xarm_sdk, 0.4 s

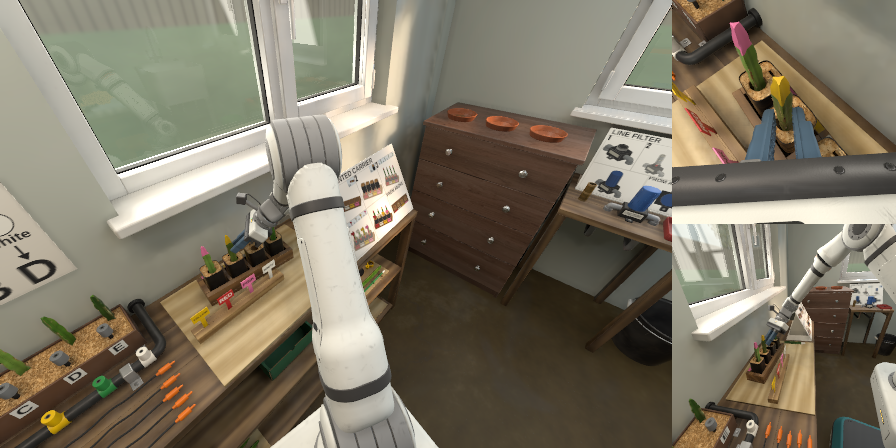R 648 -7 156, 31 67 -67, 91 -42 0, 16. Camera -7 100 730, 63 -45 -64, -59 -81 0
arm.set_servo_cartesian([648.5, -6.5, 156.2, 179.8, -47.8, 65.3])
arm.set_gripper_position(125)

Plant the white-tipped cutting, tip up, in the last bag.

arm.set_servo_cartesian([648.2, -8.6, 158.3, 179.8, -47.7, 65.3])
